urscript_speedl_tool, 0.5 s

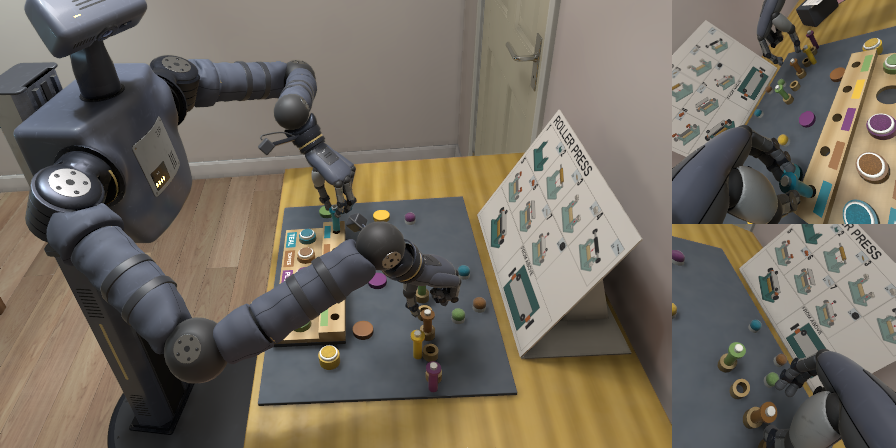R 100 755 729, 0 100 0, 86 0 51, 41, tips 15 19 124, 24 75 126, 6 75 126, -10 40 66, -21 39 60. L -68 737 1012, 0 100 0, -78 0 63, 17, tips 15 -31 124, 24 -64 125, 6 -63 125, -10 -43 56, -22 -42 51. Base. Camera 848, -5 61 79, 100 9 0

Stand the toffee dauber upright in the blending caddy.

speedl(in_tool([0.004, -0.002, 0.015, 0.00, 0.00, 0.00]), a=5) # right
rq_move(163) # right
set_thumb([0.000, 0.001, 0.001]) # right
set_index([-0.001, -0.001, 0.001]) # right
set_middle([0.000, 0.000, -0.001]) # right
set_ring([-0.002, 0.000, 0.000]) # right
set_little([0.000, -0.002, 0.000]) # right
speedl(in_tool([0.002, 0.001, 0.019, 0.05, 0.01, 0.00]), a=5) # left
rq_move(250) # left
set_thumb([0.000, 0.000, 0.000]) # left
set_index([0.000, 0.000, 0.000]) # left
set_middle([0.000, 0.000, 0.000]) # left
set_ring([0.000, 0.000, 0.000]) # left
set_little([0.000, 0.000, 0.000]) # left
set_base([0.000, 0.000, 0.000])
